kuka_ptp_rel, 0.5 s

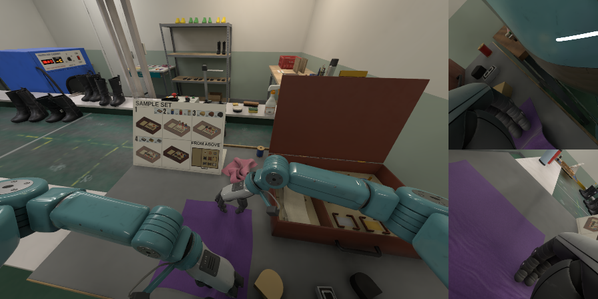R joints 73 33 -79 105 75 -55 -11, 445 -26 14, 1 1 -100, 21 98 1, 29, tips 16 28 123, 21 69 124, 4 76 125. L joints 80 36 -99 136 67 -50 -1, 249 16 14, 0 -1 -100, 21 98 -1, 29, tips 16 -29 123, 21 -73 125, 4 -74 124. Torso joints 291. Base. Head 0 37. Camera 161 0 489, 80 0 -60, 0 -100 0

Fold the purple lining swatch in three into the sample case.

R: PTP_REL {A1 -0.09, A2 -0.03, A3 -0.02, A4 -0.21, A5 0.04, A6 0.10, A7 -0.21}
R: GRIP(26.0)
R: SET_thumb({thumb_x -1.2, thumb_y -8.5, thumb_z 3.1})
R: SET_index({index_x 0.0, index_y 1.5, index_z 1.4})
R: SET_middle({middle_x -0.1, middle_y 2.9, middle_z 1.0})
L: PTP_REL {A1 -0.05, A2 -0.17, A3 -0.03, A4 -0.30, A5 0.05, A6 0.08, A7 -0.14}
L: GRIP(10.0)
L: SET_thumb({thumb_x 0.1, thumb_y -6.1, thumb_z -0.3})
L: SET_index({index_x 0.2, index_y 6.4, index_z -0.4})
L: SET_middle({middle_x 0.2, middle_y 7.1, middle_z 0.2})
